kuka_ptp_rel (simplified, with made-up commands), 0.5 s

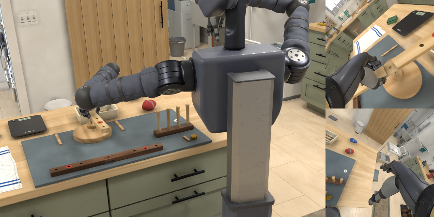R joints 120 27 -80 108 -94 98 -100, 467 -45 1352, 0 0 -100, 100 0 0, 96, tips 15 -12 123, 21 106 124, 4 106 125, -13 107 122, -28 104 102. L joints 51 65 -52 94 41 -110 120, 496 520 1038, 6 2 -100, 20 -98 0, 30, tips 16 -24 124, 21 -69 125, 5 -68 125, -12 -67 122, -28 -65 110. Torso joints 814. Base. Camera -1292 456 1771, 91 -13 -38, -16 -99 -5

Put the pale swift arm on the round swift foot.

L: PTP_REL {A1 -2.08, A2 0.32, A3 -0.27, A4 0.67, A5 -0.99, A6 2.48, A7 1.76}
L: GRIP(15.2)
